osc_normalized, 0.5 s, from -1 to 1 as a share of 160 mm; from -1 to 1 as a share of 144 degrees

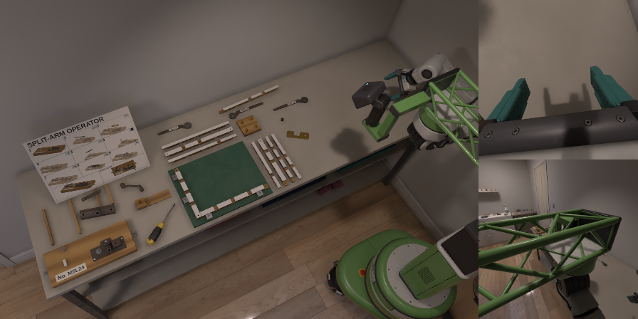R 664 -165 1013, 43 24 -87, 88 -32 34, 94. Base. Camera -95 1072 2460, 43 -26 -86, -46 -89 4

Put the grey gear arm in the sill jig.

[0.002, 0.001, -0.095, 0.000, 0.000, 0.000, -1.00, 0.000, 0.000, 0.000]
